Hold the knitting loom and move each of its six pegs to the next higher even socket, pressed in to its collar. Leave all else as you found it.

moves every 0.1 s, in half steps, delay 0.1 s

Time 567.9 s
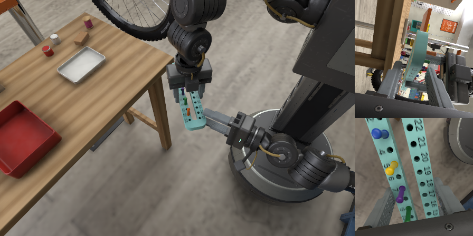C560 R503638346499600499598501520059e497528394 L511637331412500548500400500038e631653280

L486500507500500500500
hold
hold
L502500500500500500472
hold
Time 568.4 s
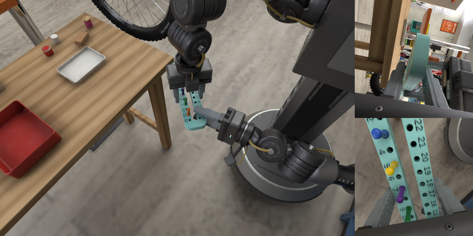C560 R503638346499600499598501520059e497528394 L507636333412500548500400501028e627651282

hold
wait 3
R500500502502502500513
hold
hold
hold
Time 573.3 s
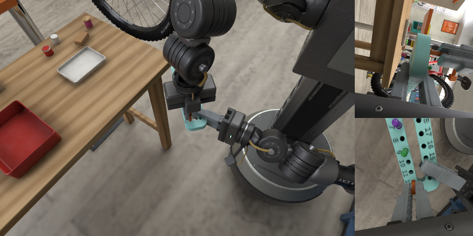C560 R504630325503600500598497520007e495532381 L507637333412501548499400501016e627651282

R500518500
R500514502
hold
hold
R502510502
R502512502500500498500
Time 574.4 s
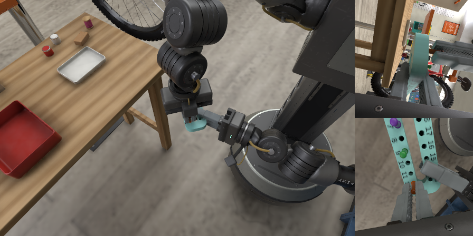C560 R503633325508600502598492519008e493534380 L507638333412502548498400500016e627652282

hold
hold
hold
R502500502498500506500
R502490504497500514500
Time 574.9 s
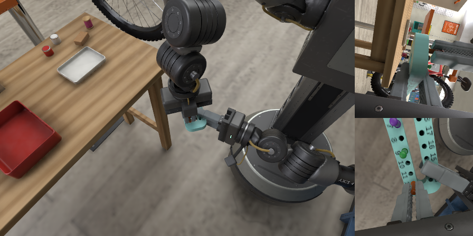C560 R503633325508600501598492519007e493535380 L507637333412502548498400500016e627651282

R504490502
R504496502500500506513
R502500500500500502500
hold
hold
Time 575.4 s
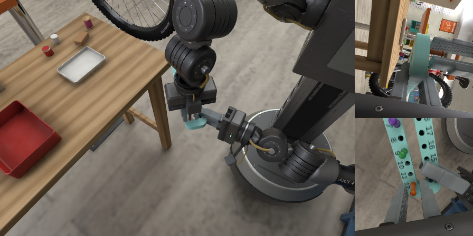C560 R504631325501600500598499519020e495532381 L507636333412500548501400501016e627651282

R500498506
R496498532
R489498561
R486498569
R489498559
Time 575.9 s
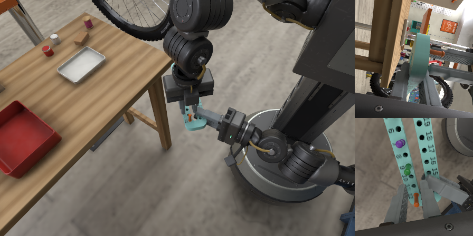C560 R502631333501600499598499519020e494533387 L507636333412500548500400501016e627651282

R494500532
hold
hold
hold
hold
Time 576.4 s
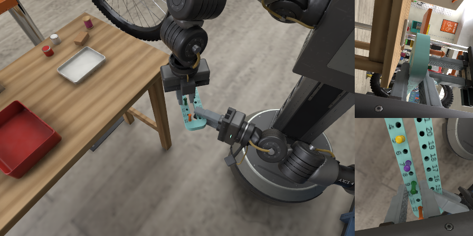C560 R501631338501600499598499519020e492535395 L507637333412501548500400501016e627651282

R500500500500500498500
R500500498500500496480
hold
hold
hold
R502498500
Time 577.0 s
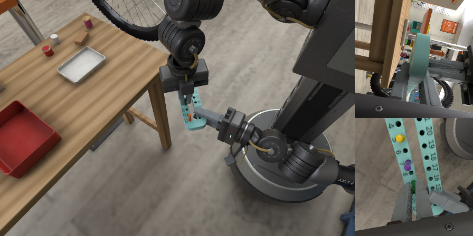C560 R501631338503600499598497519007e492535395 L507637333412501548500400501016e627651282

R500490500502500502500
R500482500504500506500
R502476500504500506500
R502472498
R502472498502500502500
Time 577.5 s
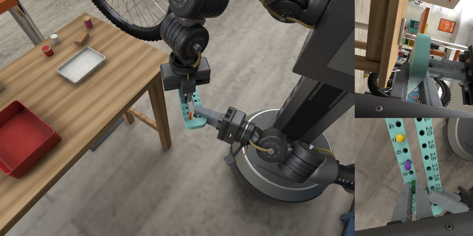C560 R501628338500600502598500519007e494533394 L507635333412498548502400500016e627652283

R500474498
R502486492500500498500
R501496484496500496500
R503504480496500494500
R503508482
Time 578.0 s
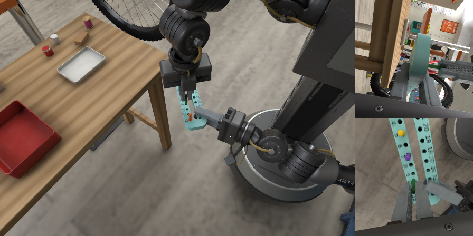C560 R501624336501600501598499519007e496530394 L507637333412501548500400501016e627651282

R503506488
R502502494
hold
hold
hold
R502508500
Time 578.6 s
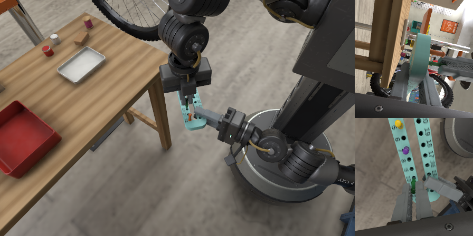C560 R501625334502600500598498519007e495531392 L507637333412501548500400501016e627651282

R504516500498498502500
R502520500
R500520500498500498500
R500524500500500494500
R500528500500500492500
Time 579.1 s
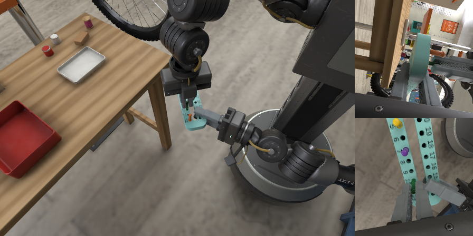C560 R502629334503600499598498520007e494533391 L507637333412501548499400501016e627651282

R500526500500500492500
R500524502500500492500
R502518502
hold
R502510500500500500500
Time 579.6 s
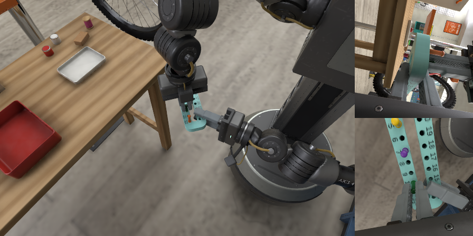C560 R501633334508600499598492520007e491536392 L507638333412504548497400502016e627651282

hold
hold
R502500502500500506500
R504492502501500512500
R504490502503500512500e506490492
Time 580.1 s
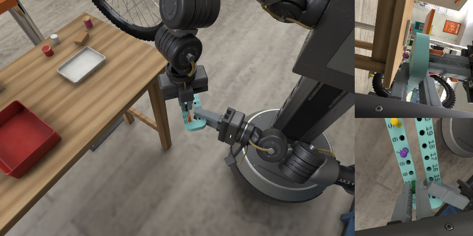C560 R501632334505600499598495520007e492536391 L507637333412503548498400502016e627651282

R504496500502500506513e502496492
hold
hold
hold
R500498506
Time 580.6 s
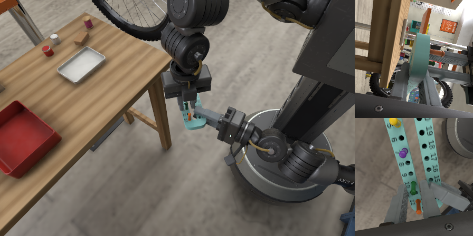C560 R501631334501600500598499520020e493534390 L507636333412500548500400501016e627651282

R496498532
R489498561
R488498571
R491500559
R496500532
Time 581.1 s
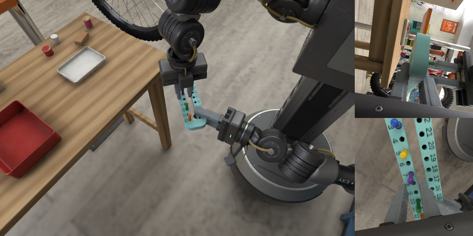C560 R500631343501600499598499520020e492537401 L507636333412501548500400501016e627651282

hold
hold
hold
hold
R498500500500500498500
R498500500502500496480
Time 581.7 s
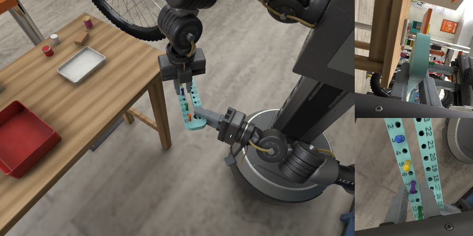C560 R499631347501600499598499520020e492538405 L507637333412501548500400501016e627651282

hold
R500500500
hold
hold
hold
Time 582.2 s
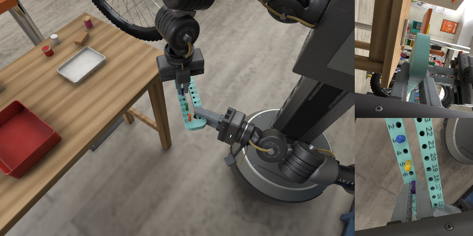C560 R499631347503600500598497520008e491539405 L507637333412501548500400501016e627651282

R500498500
R502490500502500504500
R502480498506500506500
R502472498506500506500
R502470496506500504500
R500470498
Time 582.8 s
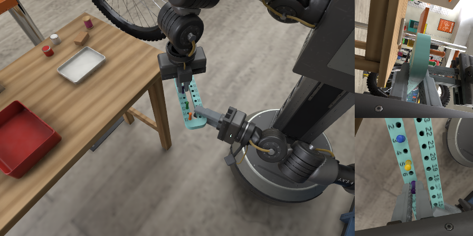C560 R499628347500600504598499520007e493535402 L507635333412497548502400499016e627652283

R500474498
R502488492496500498500
R503498486494500496500
R503506480494500494500
R503510480494500494500
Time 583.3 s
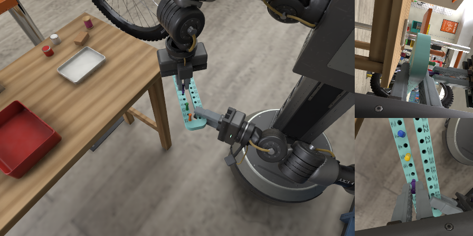C560 R499624345501600502598499520007e495533402 L507637333412501548500400501016e627651282

R501508488
R502504496
hold
hold
hold
R502506500500500502500
